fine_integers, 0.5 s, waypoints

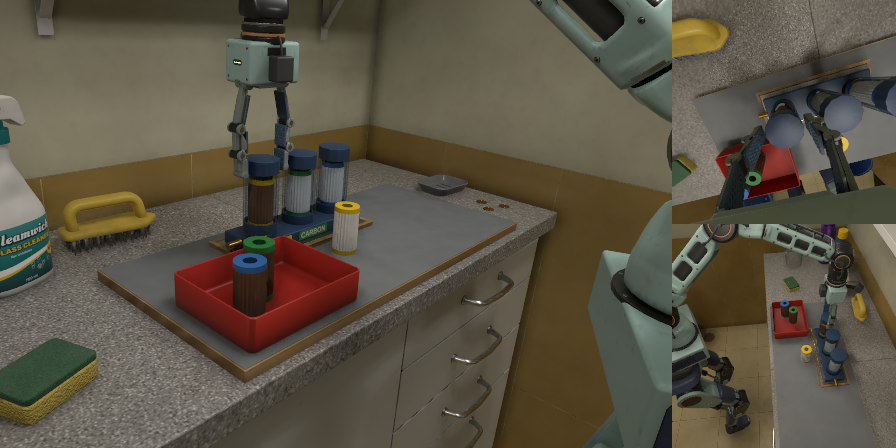R 588 -227 1039, -1 -1 -100, -43 -90 1, 70. Base. Camera 244 553 1268, 25 -90 -36, -95 -29 7
58811,-22716,103900,30577,-6889,-66,6985,0,0,0

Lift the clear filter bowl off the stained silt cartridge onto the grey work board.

58812,-22758,103881,30382,-7783,-74,4776,-1,2,0
